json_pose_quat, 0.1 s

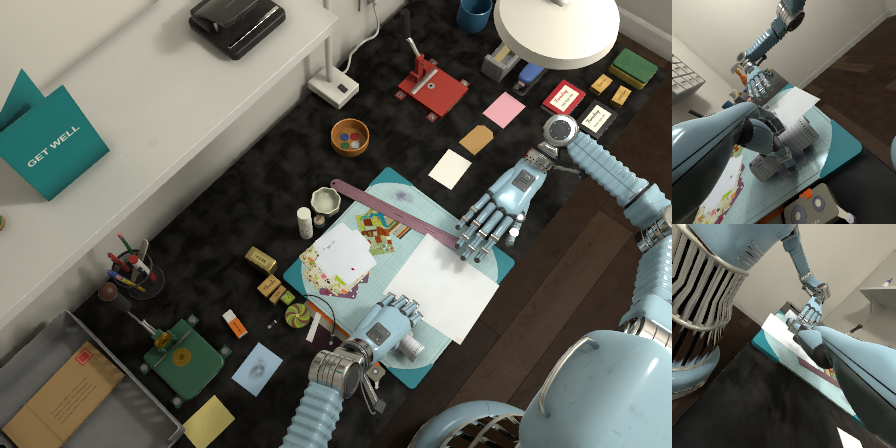R 402 -362 763, 0 13 -99, 0 99 13, 54, tips 57 141 61, 29 204 87, 5 218 91, -20 206 88, -44 176 77. L 420 -25 775, 0 -1 -100, 3 100 -1, 35, tips 17 -66 128, 24 -116 127, 6 -119 127, -11 -118 123, -27 -121 106. Camera 328 245 1958, 27 -29 -92, -75 -66 -1
{"right": {"position": [0.402, -0.362, 0.763], "rotation": [0.001, -0.001, -0.998, -0.066], "gripper": 0.054, "thumb": [0.057, 0.141, 0.061], "index": [0.029, 0.204, 0.087], "middle": [0.005, 0.218, 0.091], "ring": [-0.020, 0.206, 0.088], "little": [-0.044, 0.176, 0.077]}, "left": {"position": [0.420, -0.025, 0.775], "rotation": [0.000, 0.015, 1.000, -0.003], "gripper": 0.035, "thumb": [0.017, -0.066, 0.128], "index": [0.024, -0.116, 0.127], "middle": [0.006, -0.119, 0.127], "ring": [-0.011, -0.118, 0.123], "little": [-0.027, -0.121, 0.106]}}

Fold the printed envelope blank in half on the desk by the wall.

{"right": {"position": [0.403, -0.362, 0.763], "thumb": [0.058, 0.141, 0.061], "index": [0.029, 0.204, 0.086], "middle": [0.005, 0.217, 0.092]}, "left": {"position": [0.421, -0.025, 0.777], "rotation": [0.000, 0.015, 1.000, -0.004], "gripper": 0.013, "thumb": [0.017, -0.079, 0.125], "index": [0.024, -0.105, 0.126], "middle": [0.006, -0.108, 0.126], "ring": [-0.011, -0.108, 0.123], "little": [-0.027, -0.111, 0.106]}}
